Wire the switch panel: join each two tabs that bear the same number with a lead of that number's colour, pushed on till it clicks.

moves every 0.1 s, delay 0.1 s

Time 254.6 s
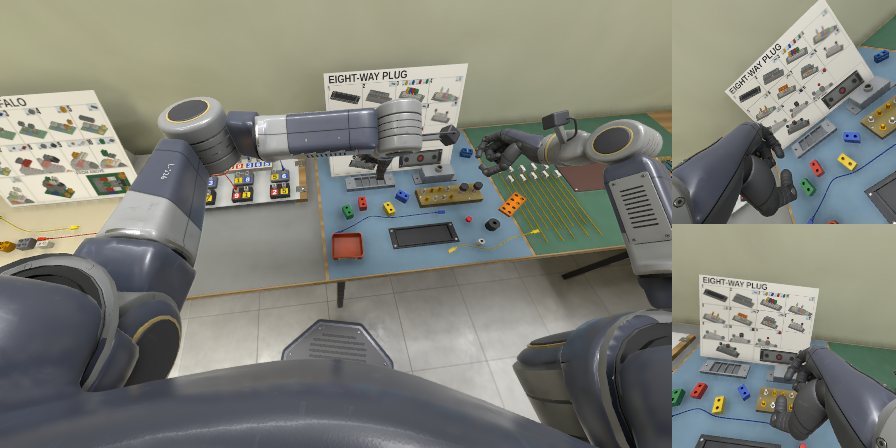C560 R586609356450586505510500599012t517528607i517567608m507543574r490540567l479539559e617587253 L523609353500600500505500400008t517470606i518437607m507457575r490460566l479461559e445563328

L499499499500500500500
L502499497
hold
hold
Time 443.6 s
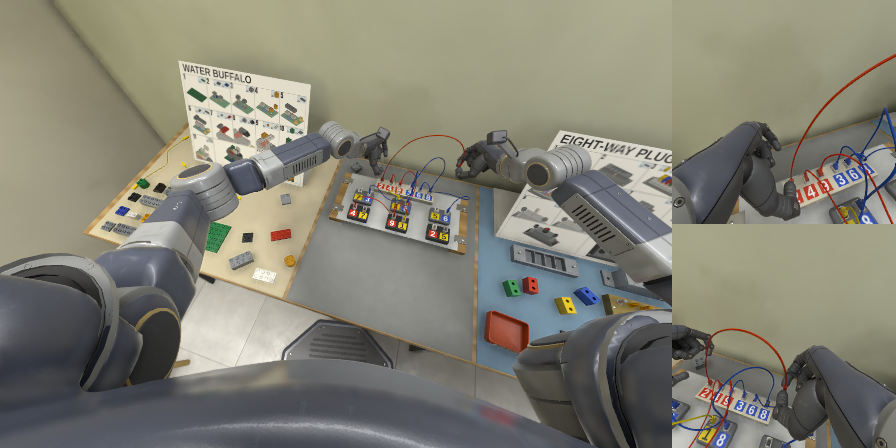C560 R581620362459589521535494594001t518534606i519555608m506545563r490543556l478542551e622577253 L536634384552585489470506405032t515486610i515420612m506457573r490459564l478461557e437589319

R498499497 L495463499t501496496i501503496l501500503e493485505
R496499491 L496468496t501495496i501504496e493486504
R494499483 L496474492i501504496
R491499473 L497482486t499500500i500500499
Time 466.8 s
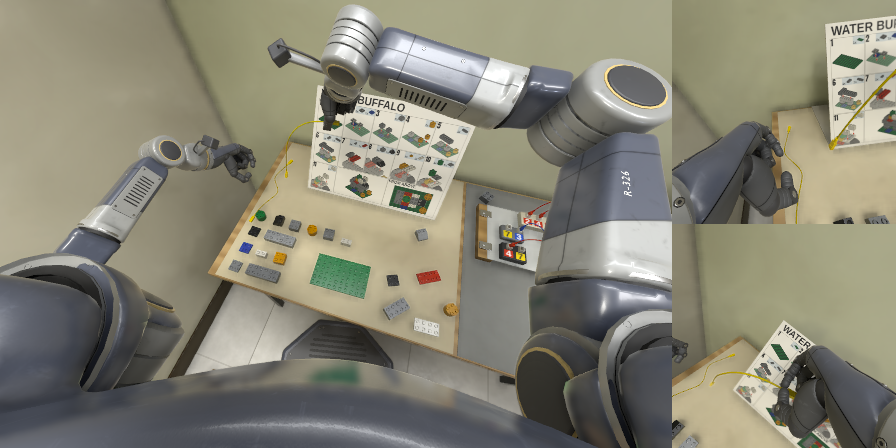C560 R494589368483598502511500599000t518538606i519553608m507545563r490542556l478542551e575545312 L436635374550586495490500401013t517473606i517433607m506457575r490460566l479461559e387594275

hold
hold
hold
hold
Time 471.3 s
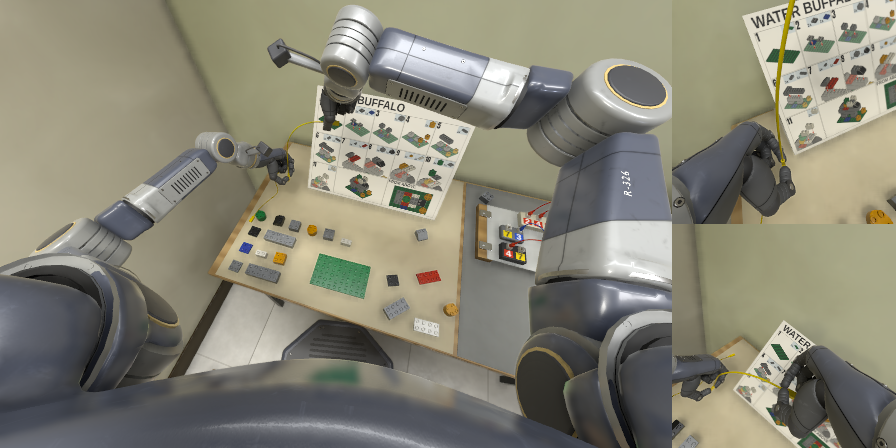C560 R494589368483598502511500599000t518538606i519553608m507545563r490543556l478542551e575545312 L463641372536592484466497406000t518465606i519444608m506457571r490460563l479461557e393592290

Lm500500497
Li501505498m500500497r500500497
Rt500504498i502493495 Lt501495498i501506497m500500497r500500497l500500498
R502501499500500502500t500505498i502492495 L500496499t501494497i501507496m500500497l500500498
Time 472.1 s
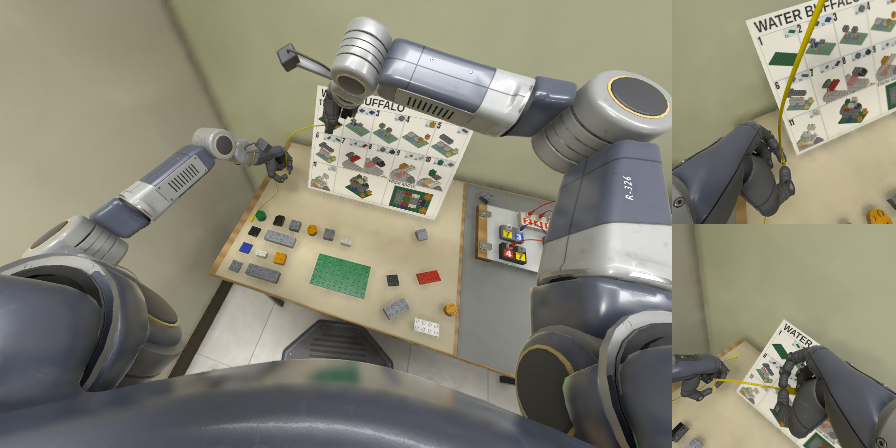C560 R495591368476597503511500599000t518537606i523552607m507545563r490543556l478542551e578548311 L462638373535592484467496406000t518465606i519445608m507456564r491459558l479460552e392590290

R508517498501500513500 L495478498500500504500m500499499r499499499l500499499e494483505
R509520498502500515500 L494475498501499505500e493479506
R509523498502500516500 L494472498501499506500
R506525498502500516500e521534484 L495470498501499508500i500508496r500498499
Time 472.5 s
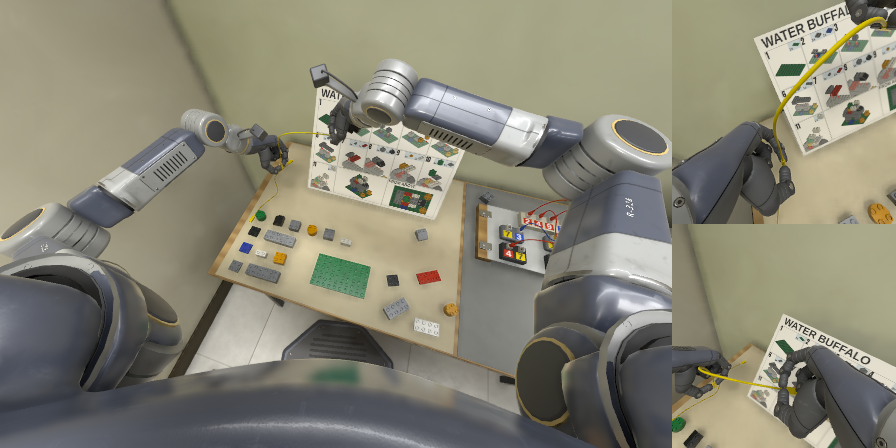C560 R498600367454589505511500599000t518537606i523552607m507545563r490543556l478542551e591562305 L459626372528595485468494405000t518465606i520445608m507455563r490458557l478458551e389581292

R502526498502500515500t502506497e514534485 L497468498501499509500
R496527499501500514500e508536486 L500466498501499511500
R492528499501500513500e501537488 L502465498501499512500
R490527500501500511500e497533490 L504467498502499513500
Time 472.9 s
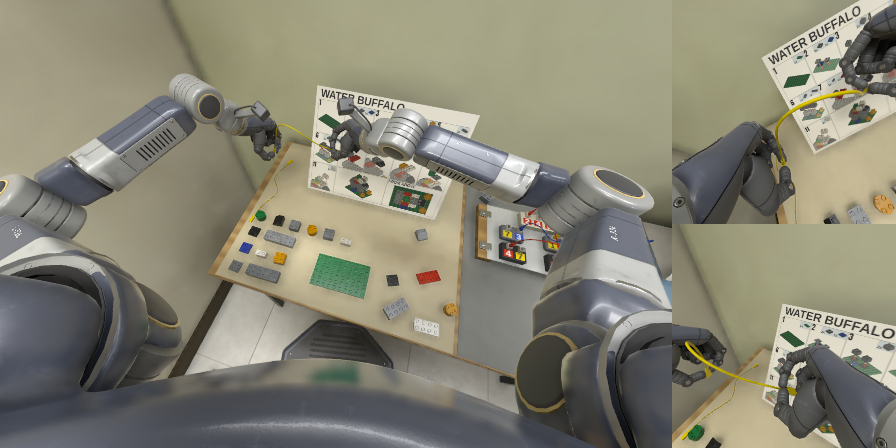C560 R496611367438578506511500599000t518537606i523552607m507545563r490543556l478542551e595574301 L457614372514598487471492405000t517465606i519445608m507455563r490457556l478458551e388572295

R488525500501500510500e493529492 L506470497502499513500
R488521500501500508500e492524494 L505474497501499511500
R490517499501500505500e492519496 L505479497501499509500
R493512499501501503500e494514497 L504485498501499506500
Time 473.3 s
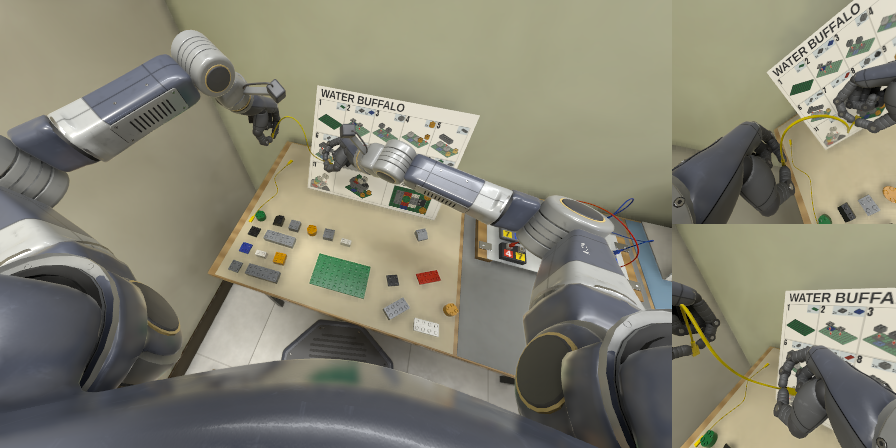C560 R490621368428569507510500599000t518537606i523552607m507545563r490543556l478542551e592588296 L459601371496599490474489404000t517465606i519445608m507455563r490457556l478458550e392555303

R496507500500501503500t502505498e495509498 L502490498500499504500
R498503499t501502499i499497498 L501495499
Rt500499500i500501500 L501498499500500501500
Rt500498500i501502500
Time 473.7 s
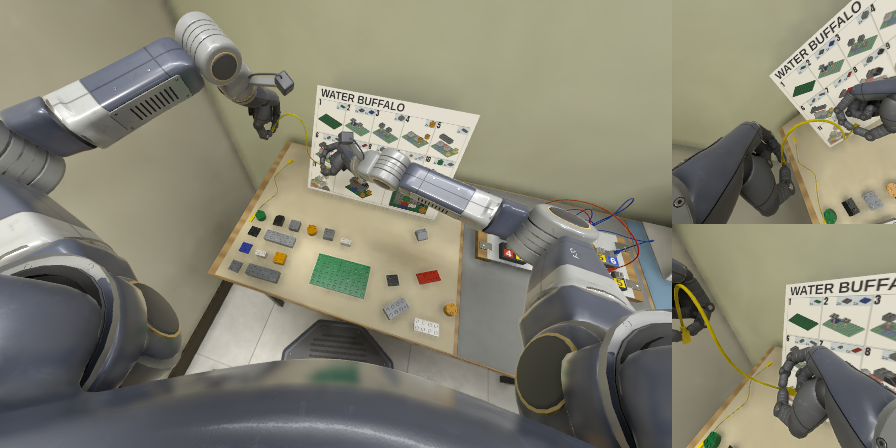C560 R489624368426567508511501599000t518537606i523552608m507545563r490543556l478542551e591591295 L459598371492599490476488404000t517465606i519445608m507455563r490457556l478458550e393553304

Rt500496500i501504500
Rt500493500i501509500m500499502r500499502l500499501 L500499499
Rt499492500i498513500m500499506r500498503l500499504
Rt500494501i497510500m500498507r500499503l500499503
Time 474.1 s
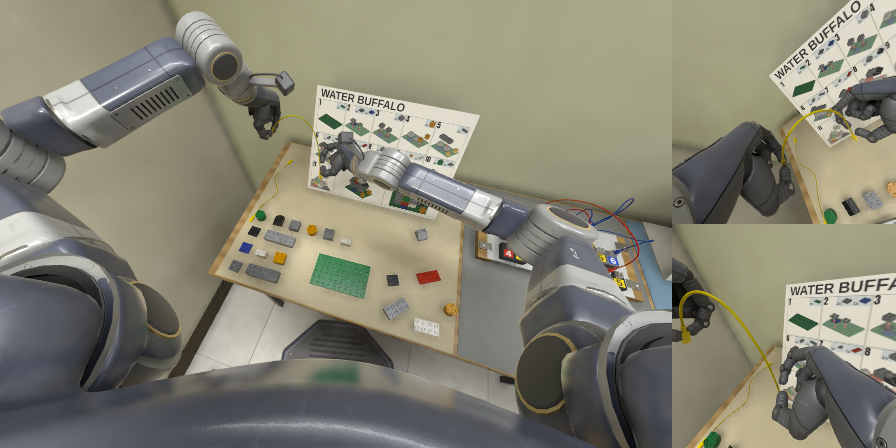C560 R489624368426567508511501599007t518531606i524561607m507544565r490542558l478541552e591591295 L459598371492599490476488404000t517465606i519445608m507455563r490457556l478458550e393553304

Rt500497500i496506500m500499507r500499506l501499505
Rt500499500i496502500m500500506l501500503
R501500499r500500504l500500503
R504500499501500499500i498500500r500500502l500500502
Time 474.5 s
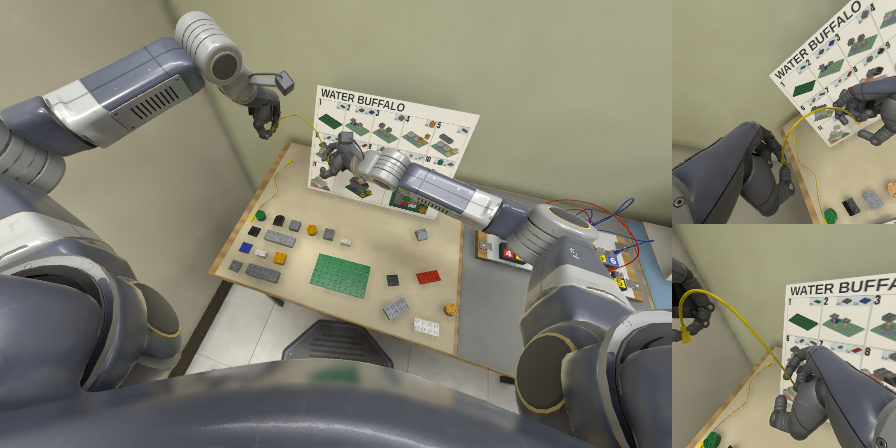C560 R489623368426567508511501599012t518528606i519566607m507543572r490541563l478540556e591591295 L459598371492599490476488404000t517465606i519445608m507455563r490457556l478458550e393553304

R507499498500500497500r500500502
R513499497499500495500i499500500m500500501l501500501
R518499497500500493500l501500501
R523499497500500492500r500499501e513482500
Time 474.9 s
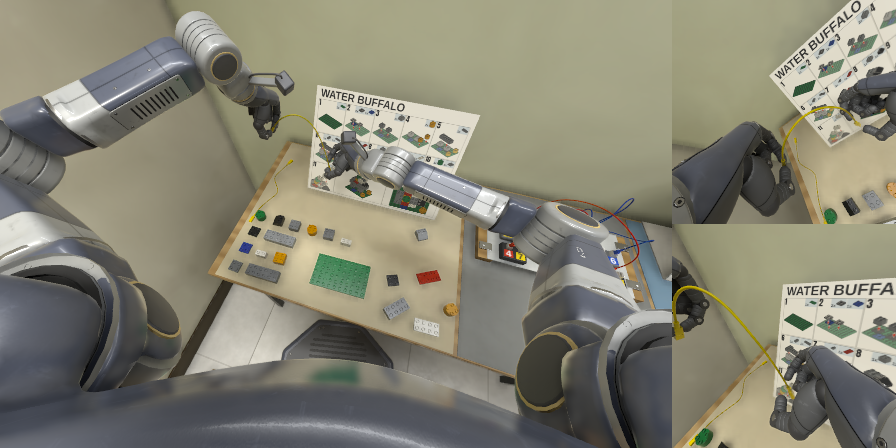C560 R494624367431572508511500599013t518528606i518566607m507544574r490541565l478540558e594588295 L459598371492599490476488404000t517465606i519445608m507455563r490457556l478458550e393553304

R526498497499500490500e514478501
R527499496498500490500l500499501e512480500
R526499496499500490500e512482498
R523499497499499491500
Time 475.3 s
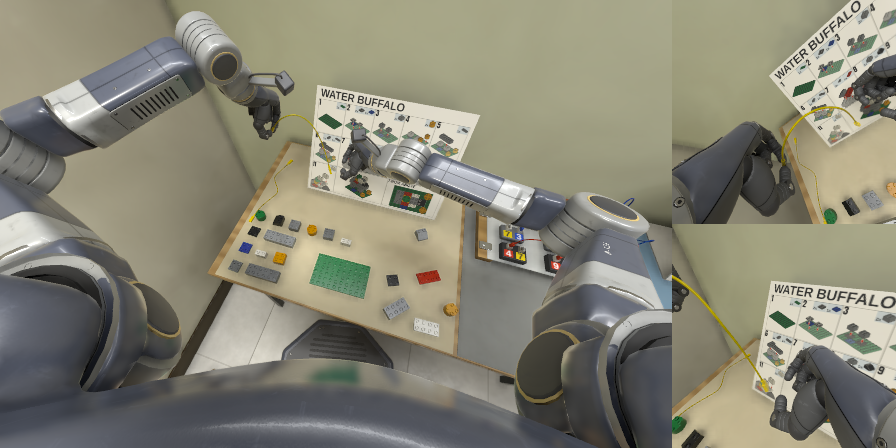C560 R506624366442581507511500599013t518528606i517566607m507544574r490540566l478539559e600580294 L459598371492599490476488404000t517465606i519445608m507455563r490457556l478458550e393553304

R520499497499500492500
R514499497500500494500
R509499498500500496500l501500500
hold
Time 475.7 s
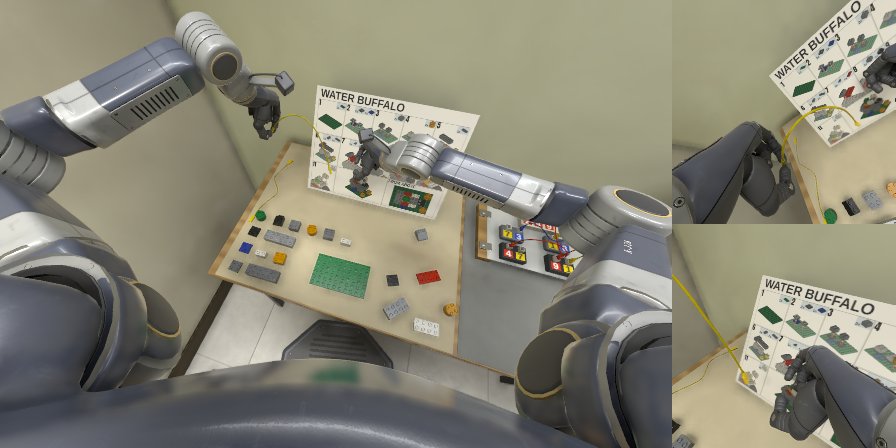C560 R512624366449586506511499599013t518528606i517566607m507544574r490540566l478539560e602576293 L459598371492599490476488404000t517465606i519445608m507455563r490457556l478458550e393553304

hold
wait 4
R500499500
hold
hold
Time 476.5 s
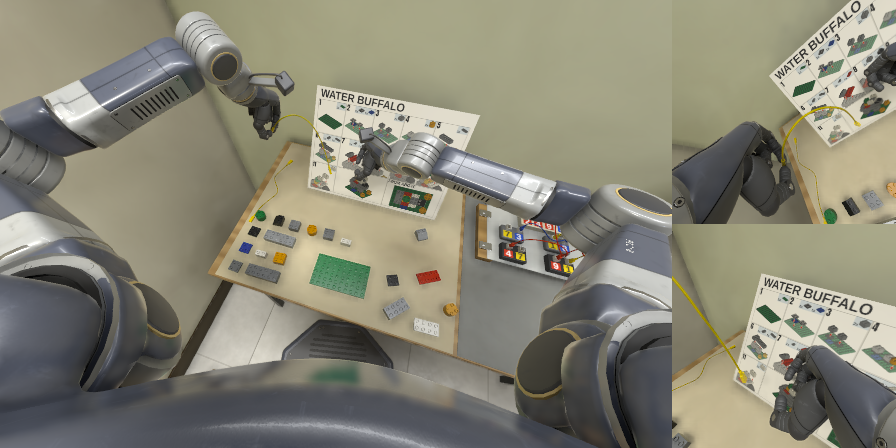C560 R513624366450587506511500599013t518528606i517566607m507544574r490540566l479539560e602576293 L459598371492599490476488404000t517465606i519445608m507455563r490457556l478458550e393553304

hold
R498500500500498499500
R495500502500495498500
R492502504500491497500 L499500499
R491503506500488496500e490485513
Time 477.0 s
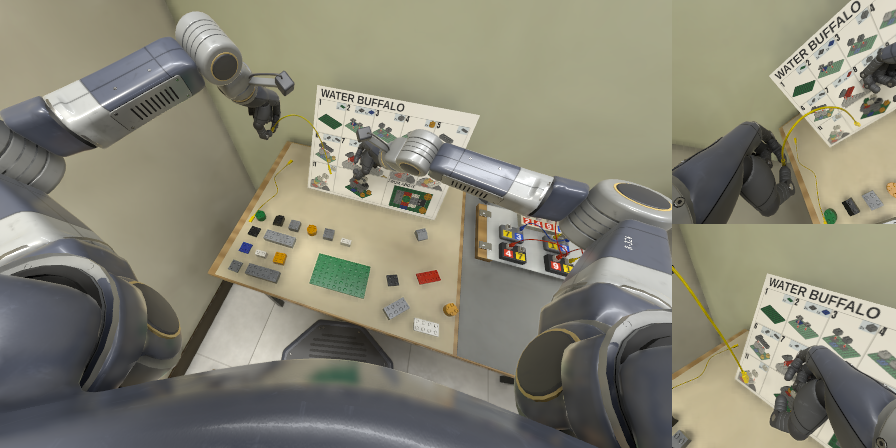C560 R511624367452588503506500600013t518528606i517566607m507544574r490540566l479539560e601575295 L459598371492599490476488404000t517465606i519445608m507455563r490457556l478458550e393553304

R489503508500486495500
R488503508500486494500
R487503507500486495500
R485502506500487496500
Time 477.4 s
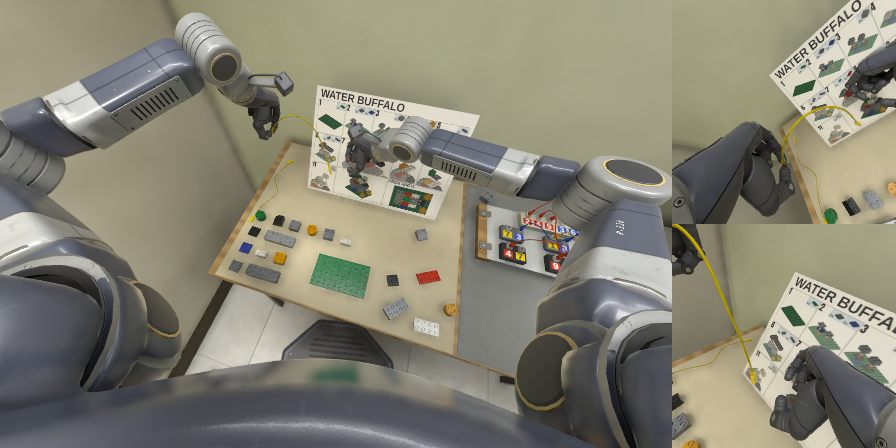C560 R507626370459591493485501599013t518528606i517566607m507544574r490540566l479539560e596569300 L459599371492599490476488404000t517465606i519445608m507455563r490457556l478458550e393553304

R483502503500490496500
R480503498500494497500e482499511
R480503495501497499500e485499509
R482503493e489500506
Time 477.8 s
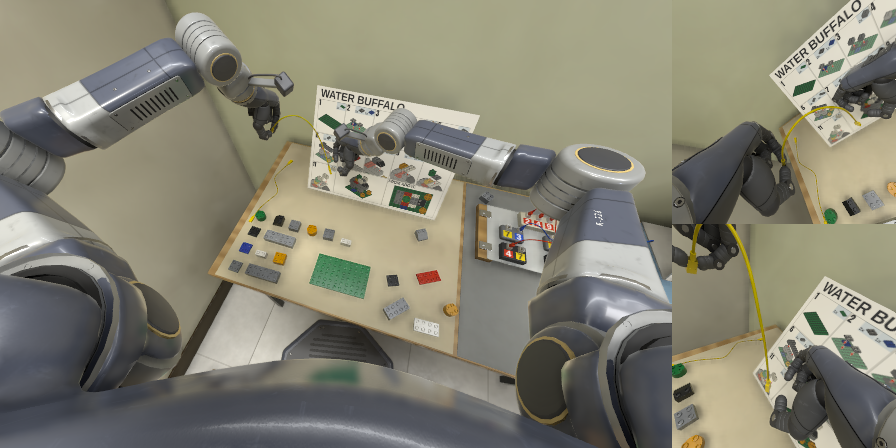C560 R498628371465593488472502596013t518528606i517566607m507544574r490540566l479539560e587568306 L459599371492599490476488404000t517465606i519445608m507455563r490457556l478458550e393553304

R487502494
R493500496500500500500
R498500498
hold
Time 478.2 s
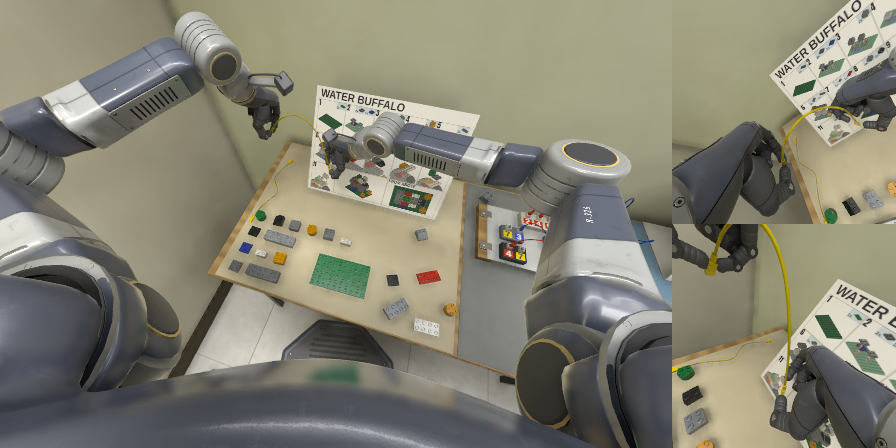C560 R494629369465593488472502596013t518528606i517566607m507544574r490540566l479539560e585568308 L459598371492599490476488404000t517465606i519445608m507455563r490457556l478458550e393553304

L501499498
hold
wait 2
Lt502493498i502508495
R501499498
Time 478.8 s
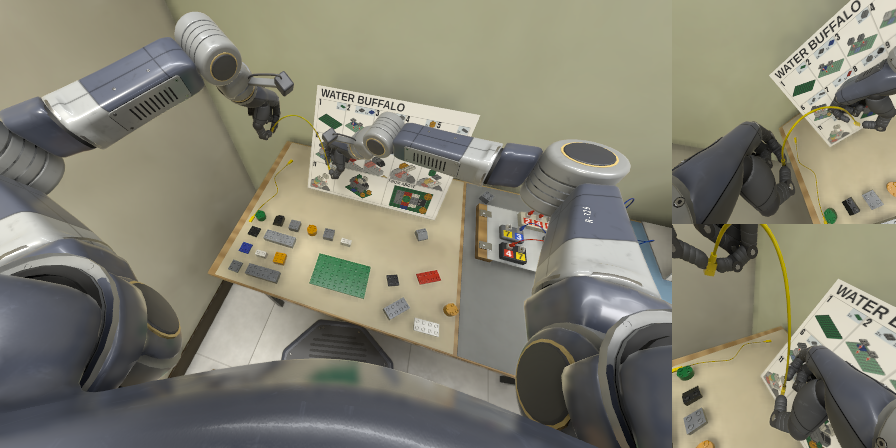C560 R494629369465593488472502596013t518528606i517566607m507544574r490540566l479539560e585568308 L459598371492599490476488404000t517465606i519445608m507455563r490457556l478458550e393553304

hold
hold
hold
hold
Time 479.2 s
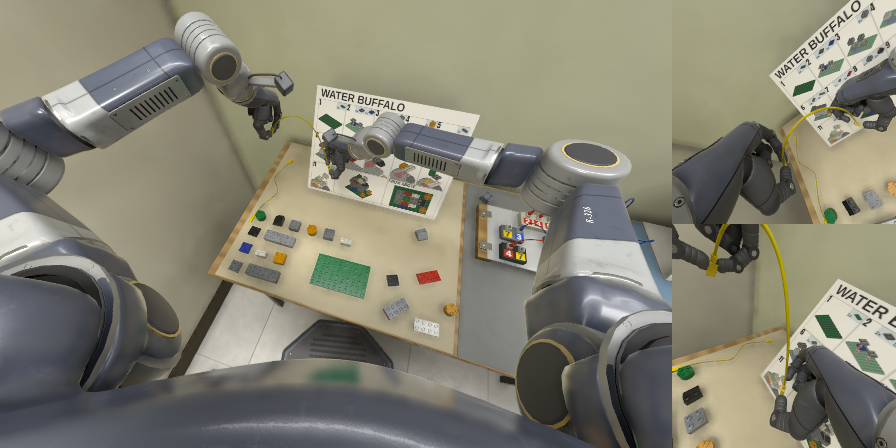C560 R494629369465593488472502596013t518528606i517566607m507544574r490540566l479539560e585568308 L459598371492599490476488404000t518465607i520445609m507455563r490457556l478458550e393553304

hold
hold
R499500498501500501500
R498500498502500501500t500504500i500496500
R499500498t500505500
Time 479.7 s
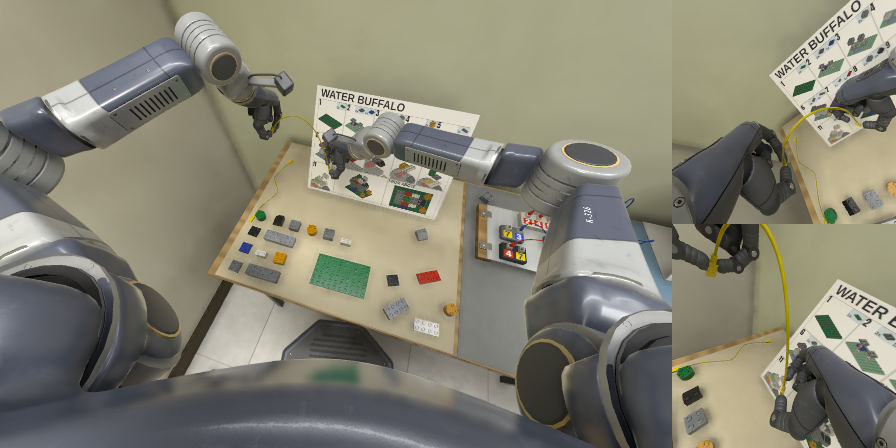C560 R494629369465593489472501596013t518528606i517566607m507544574r490540566l479539560e585568307 L459598371492599490476488404000t518465607i520445609m507455563r490457556l478458550e393553304

Ri501495500
Ri501495500
Ri501495500
Rt500501500i500495500
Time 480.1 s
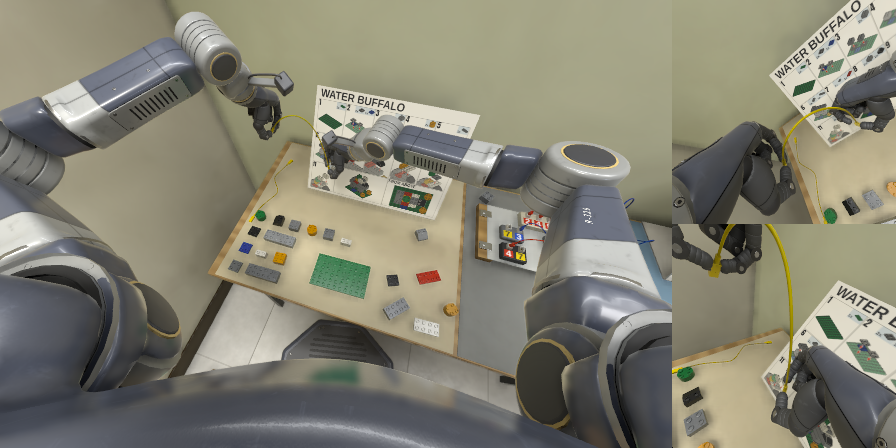C560 R493629369464593490472500596005t518533607i518560608m507544574r490540566l479539560e585568307 L459598371492599490476488404000t518465607i520445609m507455563r490457556l478458550e393553304

Rt500502500i500495500
Rt500503500i500495500
Rt500501500i500499500
Rt500501498i500499498m500500499r500500499
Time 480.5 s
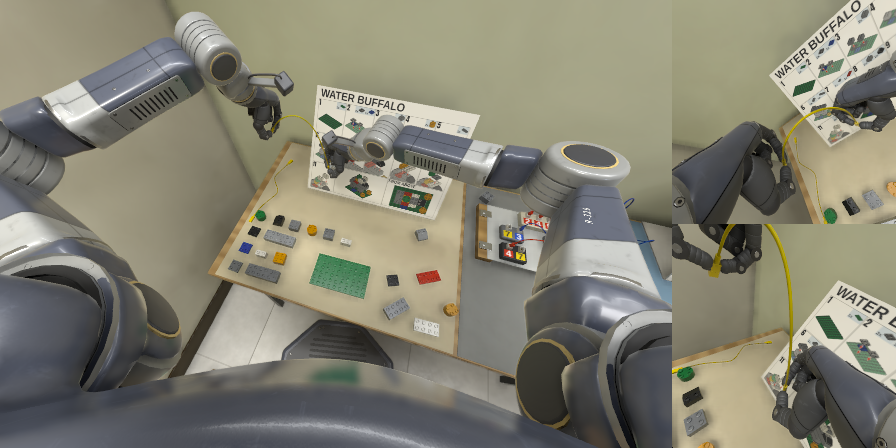C560 R493629369464593490472500596001t518534607i519556608m507544574r490540566l479539560e585568307 L459598371492599490476488404000t518465607i520445609m507455563r490457556l478458550e393553304

Rt501504497i501496497m500500497r500500497l500500497
Rl501500497
Rm500500497r500500497
Rt500504499m500500497r500500497l501501497
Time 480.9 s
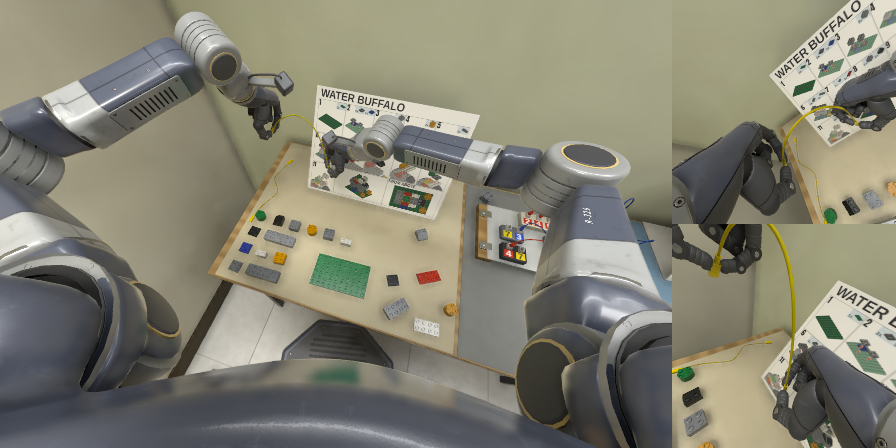C560 R493629369464593490472500596000t518534606i519556607m507544572r490540564l479539557e585568307 L459598371492599490476488404000t518465607i520445609m507455563r490457556l478458550e393553304

Ri501496498m500500497
Ri501495498m500500497r500500497
Rm500500497r500501497l500500498
L502499499
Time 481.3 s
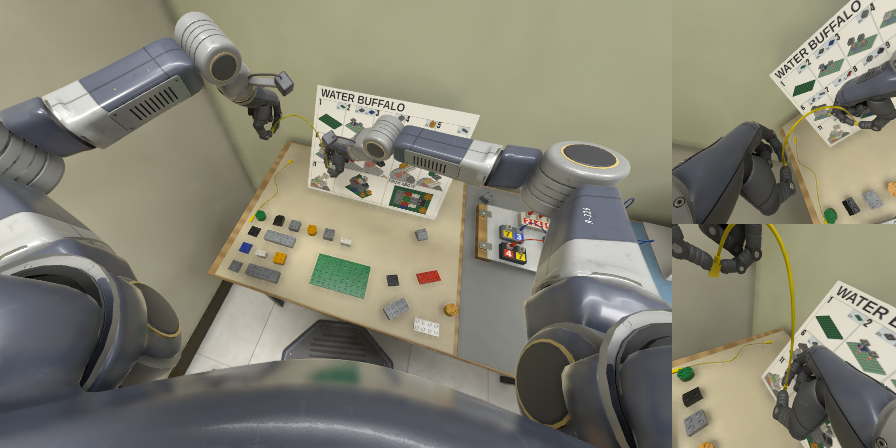C560 R493629369464593490472500596000t518535606i519556608m507544569r490540561l479540555e585568307 L459598371492599490476488404000t518465607i520445609m507455563r490457556l478458550e393553304

R500496499m500500497r500501497l500500498 L507500499501500499500
R501491499 L514501499501499498500
R501483498m500500497r500501498l500501498 L524502498501497496500
R501477498 L535503498501496494500e516502515
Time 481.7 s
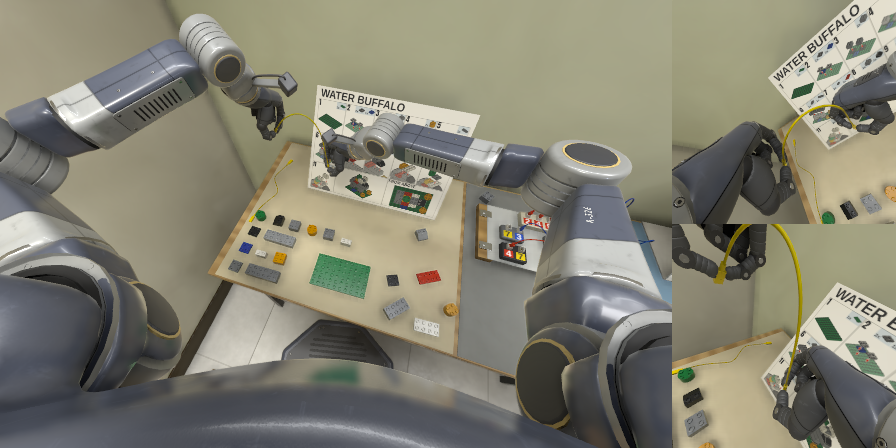C560 R493627369464593490472500596000t518535606i519555608m507544565r490541558l479540552e586567307 L462599371494599491476489404000t518465607i520445609m507455563r490457556l478458550e394553305

R500471499 L544504497502495493500
R500467499m500501499r500501499l500501500e500480502 L549505497503494492500
R500466499 L552505497503494491500
R501466498 L552505497502495491500
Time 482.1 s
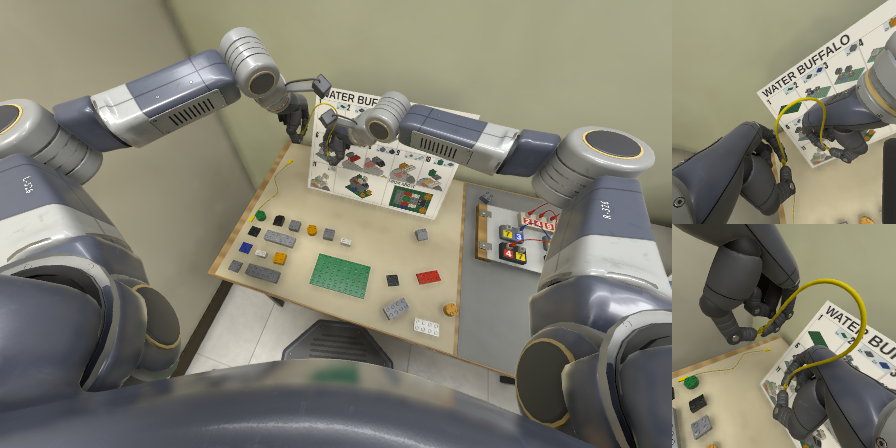C560 R493615369464593490472500596000t518535606i519555608m507544563r490542556l478541551e586561308 L480601371504600493482494402000t518465607i520445609m507455563r490457556l478458550e402555312

R502466498 L551505497502495491500e531509518
R499464497 L553507495502495491500t500493496e533508517
R497461495503497502500 L556513492500498492500e536508517
R498460492505495502500 L558519489498501494500
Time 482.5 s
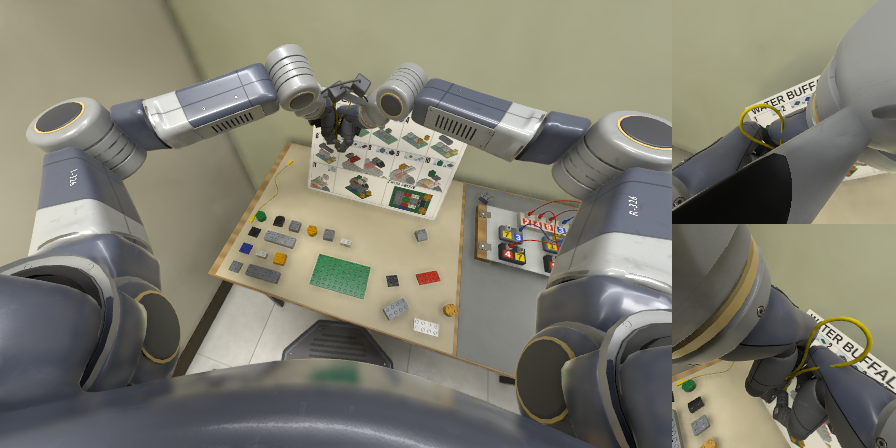C560 R500606370465593488478504597001t518534606i519555608m507545563r490542556l478542551e590556306 L499601372519598501495502400001t519466607i519446608m507455563r490457556l478458550e413559319

R499500499500500500500 L499500499500500500500
Rt500505497r499501500
hold
L499502499
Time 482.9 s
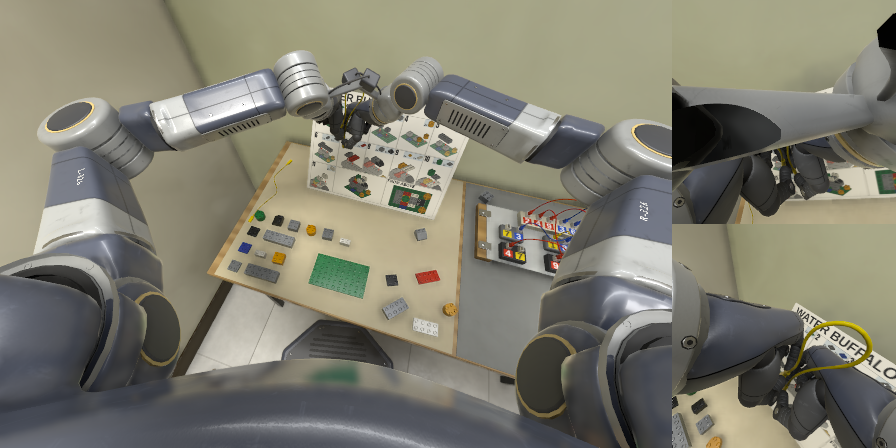C560 R503605371460590486483508598001t517534606i519555608m507545563r490542556l478542551e591557305 L502598373525597507501507400000t518465606i520445608m507455563r490457556l478458550e413560319

R498498498503497498500
hold
L502502498499502502500
L501502498
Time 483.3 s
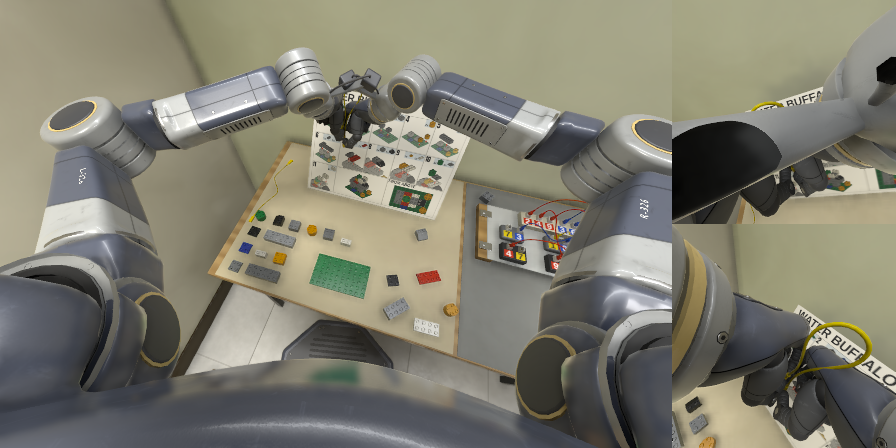C560 R504605371463592487481507598000t517535606i519555608m507545563r490543556l478542551e592556305 L502599373523597505500505400000t518465606i520445608m507455563r490457556l478458550e414559320

hold
hold
hold
hold
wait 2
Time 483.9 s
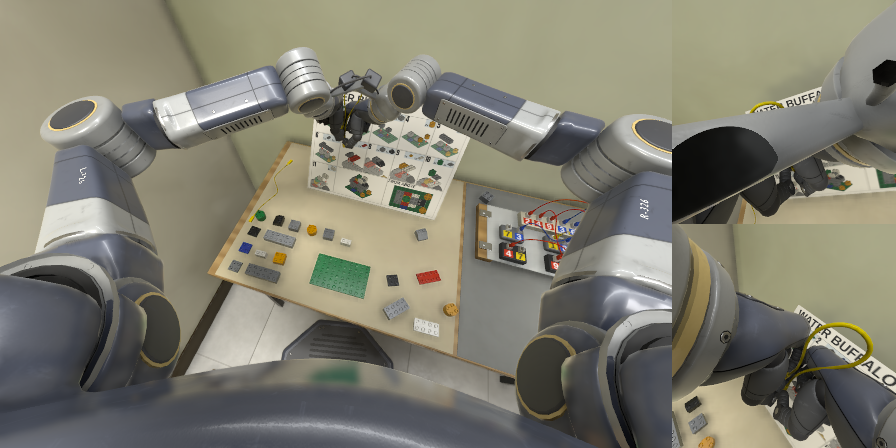C560 R504605371463592487481506598000t517535606i519555608m507545563r490543556l478542551e592556305 L502599373523597505499505400000t518465606i520445608m507455563r490457556l478458550e415559320

hold
Rt501505498
hold
hold
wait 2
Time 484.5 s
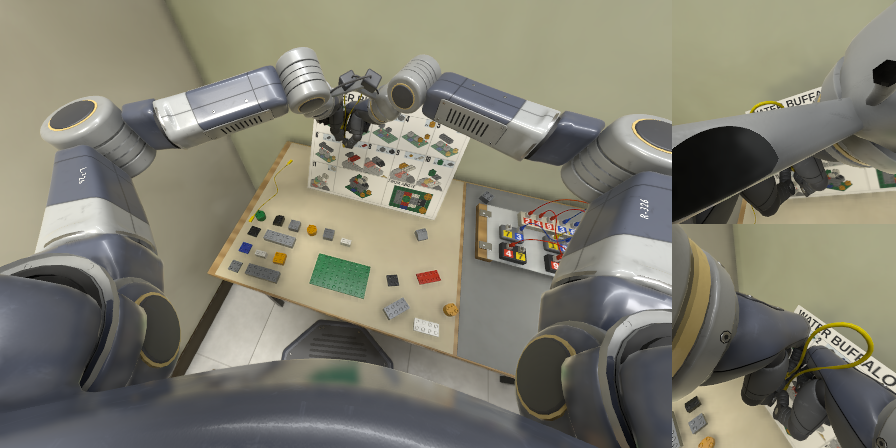C560 R504605371463592487481506598000t517535606i519555608m507545563r490543556l478542551e592556305 L502599373523597505499505400000t518465606i520445608m507455563r490457556l478458550e415559320

hold
hold
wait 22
Rt501504499i501494497
hold
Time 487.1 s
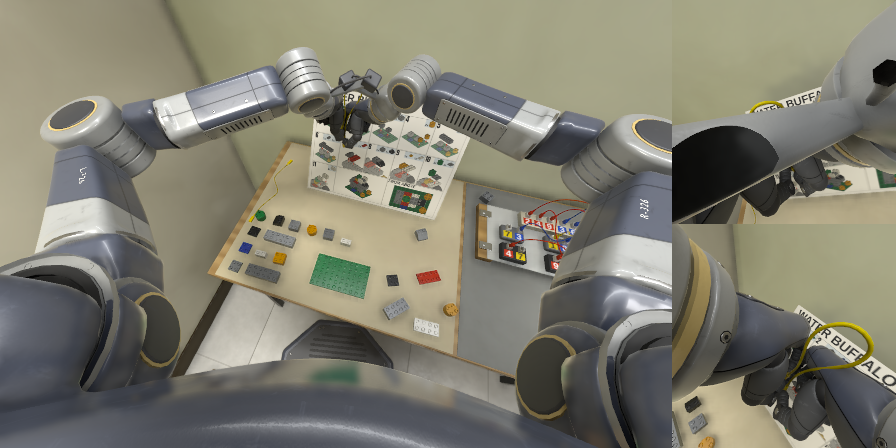C560 R504605371463592487481506598001t517535606i519555608m507545563r490543556l478542551e592556305 L502599373523597505499505400000t518465606i520445608m507455563r490457556l478458550e415559320

hold
hold
hold
hold
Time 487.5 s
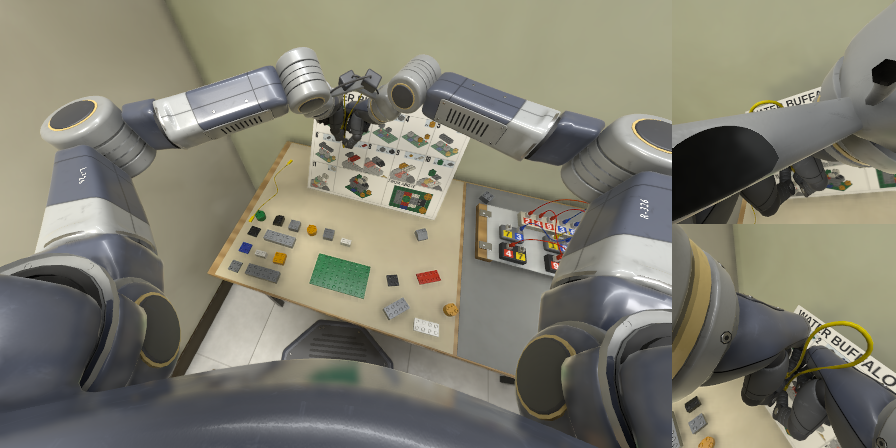C560 R504605371463592487481506598001t518534607i519555608m507545563r490543556l478542551e592556305 L502599373523597505499505400000t518465606i520445608m507455563r490457556l478458550e415559320

hold
hold
hold
hold
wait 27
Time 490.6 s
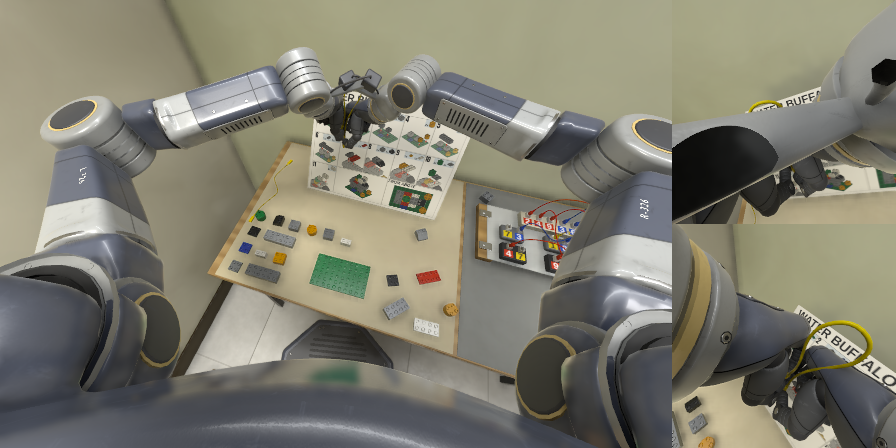C560 R504605371463592487481506598001t518534607i519555608m507545563r490543556l478542551e592556305 L502599373523597505499505400000t518465606i520445608m507455563r490457556l478458550e415559320

hold
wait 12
Li500507496
hold
hold
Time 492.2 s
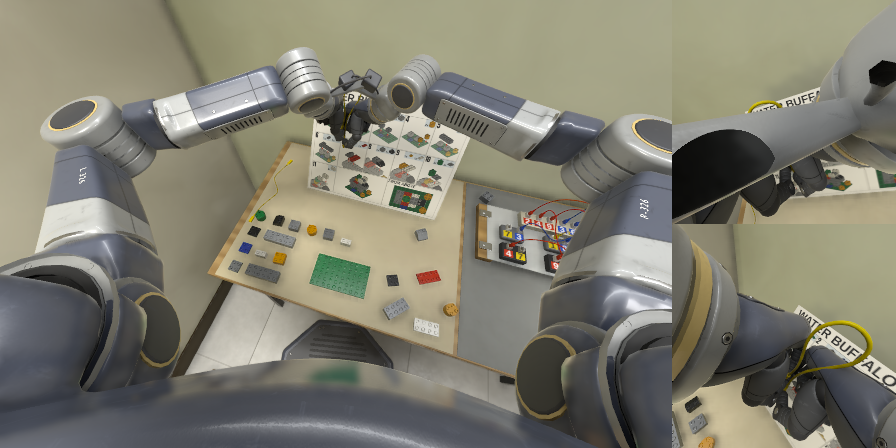C560 R503605371463592487481506598001t518534607i519555608m507545563r490543556l478542551e592556305 L502599373523597505499505400000t518465606i519445608m507455563r490457556l478458550e415559320

R498498498
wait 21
Lt500492496
hold
hold
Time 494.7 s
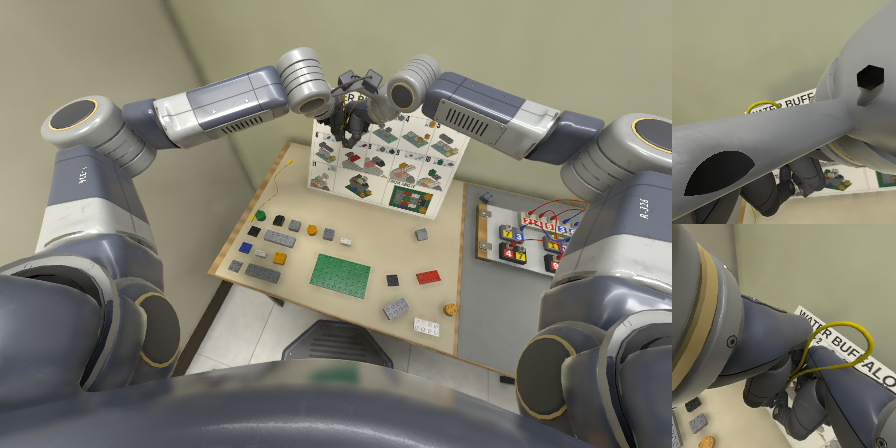C560 R503605371463592487481506598001t518534607i519555608m507545563r490543556l478542551e591556305 L502599373523597505499505400000t517466606i519445608m507455563r490457556l478458550e415559320

hold
hold
hold
hold
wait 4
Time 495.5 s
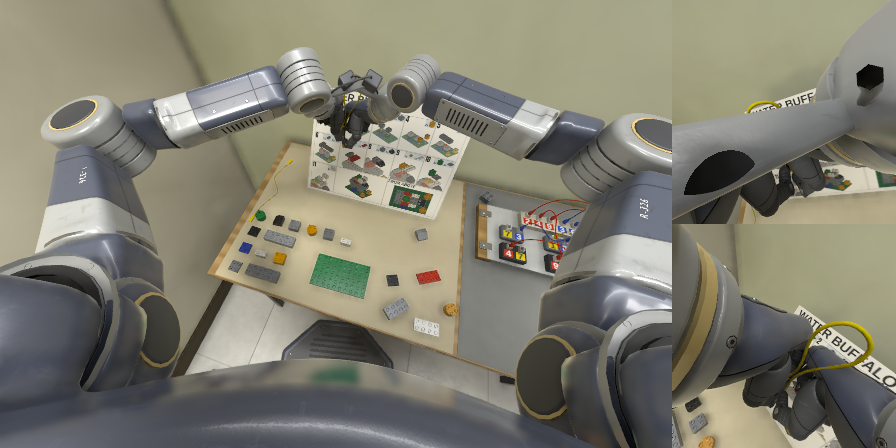C560 R503605371463592487481506598001t518534607i519555608m507545563r490543556l478542551e591556305 L502599373523597505499505400000t517465606i519445608m507455563r490457556l478458550e415559320

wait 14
Rt500505498i501495497
hold
hold
hold
R499499498 L499500498
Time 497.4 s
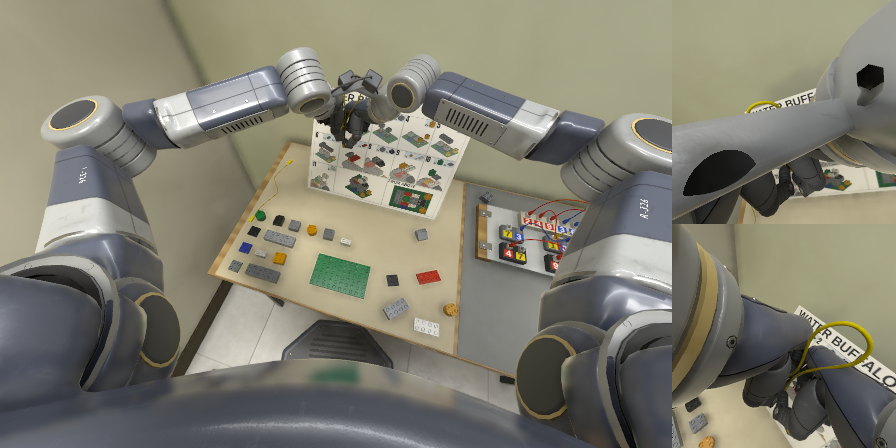C560 R503605371463592487481506598001t517534607i519555608m507545563r490543556l478542551e591556305 L502599373523597505499505400000t517465606i519445608m507455563r490457556l478458550e415559320

R500501499 L497499497
R503504501e500502500 L495496496
R507508503e503502498 L493493495
R514509503 L492491494
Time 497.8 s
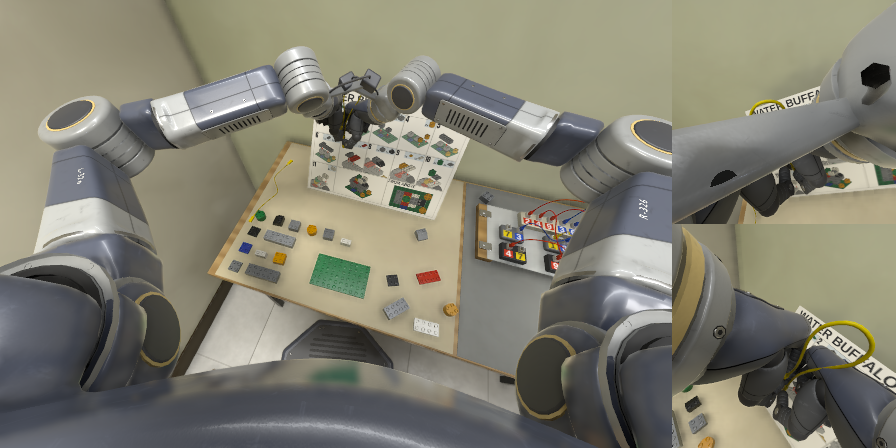C560 R504606372463592487480505598001t517534607i519555608m507545563r490543556l478542551e592557304 L501598372523597504498505400000t517465606i519445608m507455563r490457556l478458550e413559319

R520508501 L492491494
R528505498 L495492495
R536503495 L497495496
R543502492e526504478 L498497498
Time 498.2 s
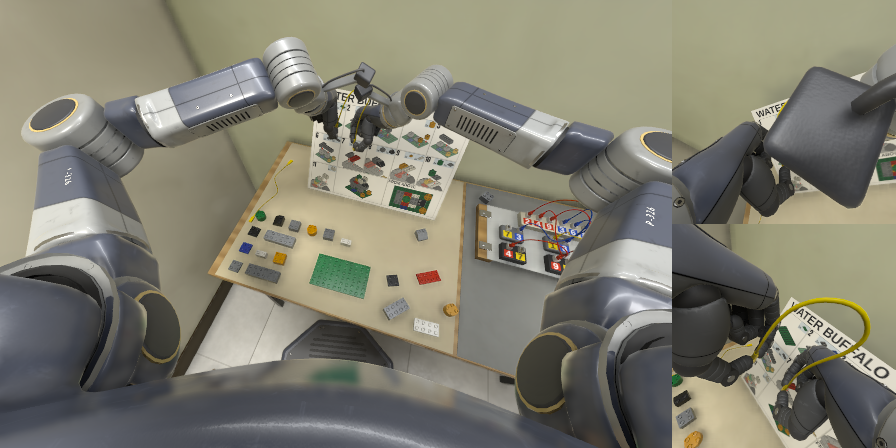C560 R512609372464592487480505598001t517534607i519555608m507545563r490543556l478542551e597559301 L499595370522597504498505400000t517465606i519445608m507455563r490457556l478458550e412557318

R546501491e526502476 L499498498
R543499492 L500498498e500496501
R535499493
R525499494
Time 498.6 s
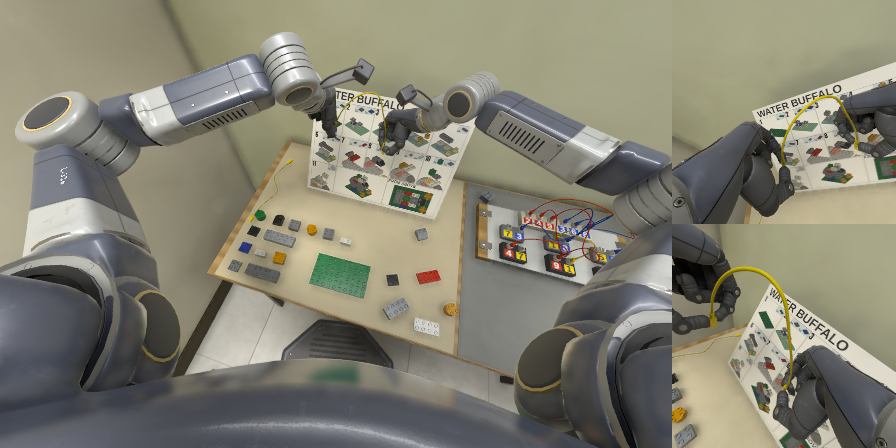C560 R531609369463592488480505598001t517534607i519555608m507545563r490543556l478542551e608560291 L498594369522597504498504400000t517465606i519445608m507455563r490457556l478458550e411556318

R515500495
R507499498
hold
Lt500493496i502508495
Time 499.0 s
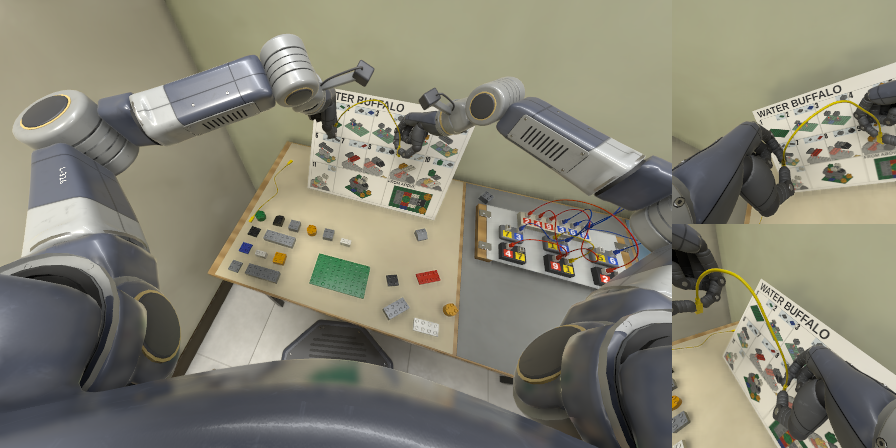C560 R539610367463592487480505598001t517534607i519555608m507545563r490543556l478542551e612562286 L498594369522597504498504400000t517465606i519445608m507455563r490457556l478458550e411556318

hold
hold
hold
hold
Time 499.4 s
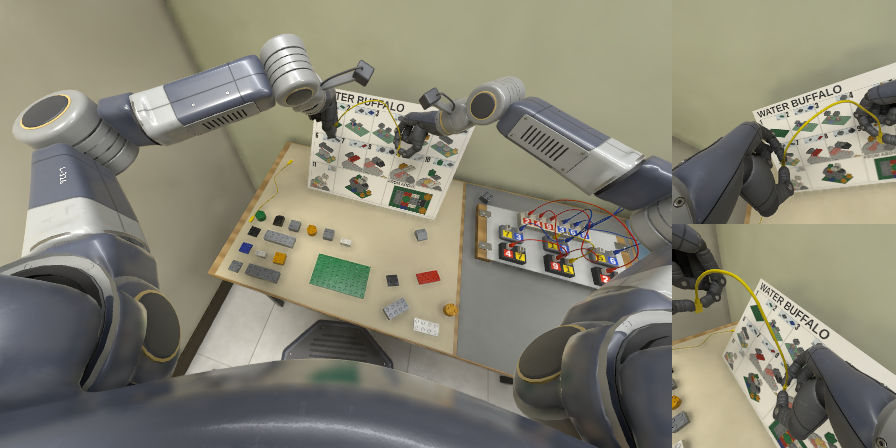C560 R539610368464592487480505598001t517534607i519555608m507545563r490543556l478542551e612562286 L498594369522597504498504400000t516465606i520445608m507455563r490457556l478458550e411556318

hold
R499500499
hold
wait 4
R499493499
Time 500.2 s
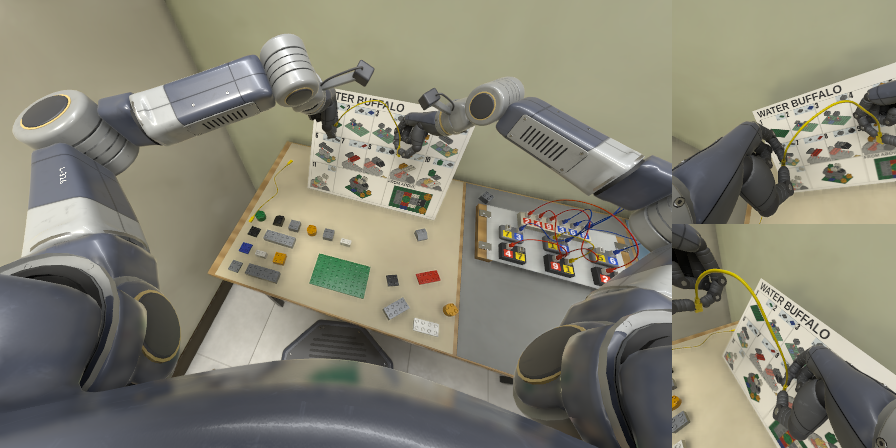C560 R539610368464592487480505598001t517534607i519555608m507545563r490543556l478542551e612562286 L498594369522597504498504400000t516465606i520445608m507455563r490457556l478458550e411556318

R500486499
R502478498 L501499499500499499500
R505473498501500500500 L505500499500499498500t502494497
R513471498502500500500 L513503498500498496500
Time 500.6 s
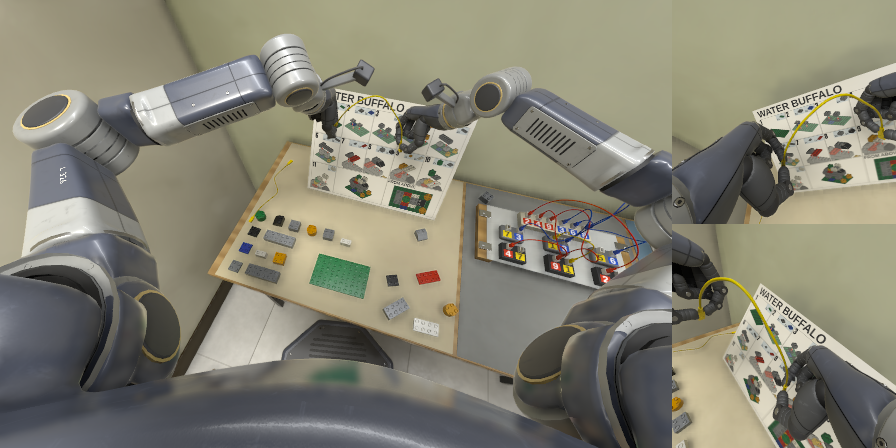C560 R539604367464592487480505598001t517534607i519555608m507545563r490543556l478542551e612560286 L498594369523597504499504400000t516465606i520445608m507455563r490457556l478458550e411556318

R521474497e509490489 L522505498501496495500
R531481497502502501500e512494484 L533508498501495494500
R539488497503503502500e512504479 L541510498500495492500
R543491497502502502500e512509478 L545511498500495491500
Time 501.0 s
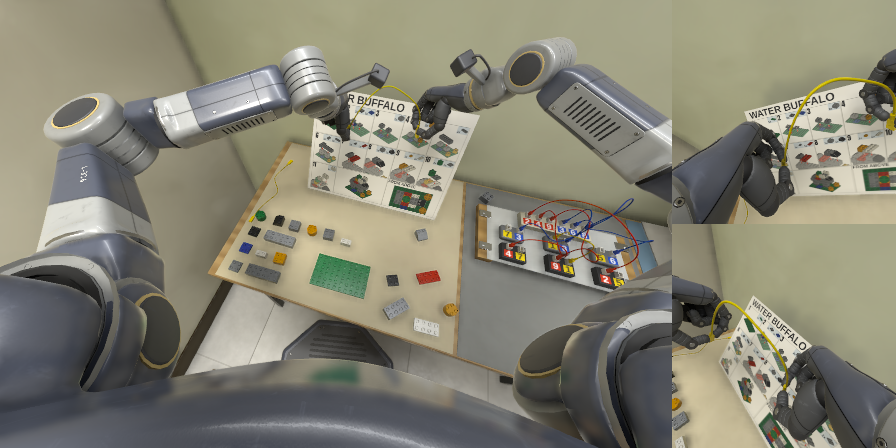C560 R551593367463592492482502598001t517534607i519555608m507545563r490543556l478542551e617557278 L511597369531595506505505400000t517465606i520445608m507455563r490457556l478458550e421560322

R544492497502502502500e510509480 L545511498501494491500
R543493497503503502500e509506481 L545512497501494491500
R542494496502503502500 L545512497500495491500
R543492497502503502500 L545511498500495491500e538512503
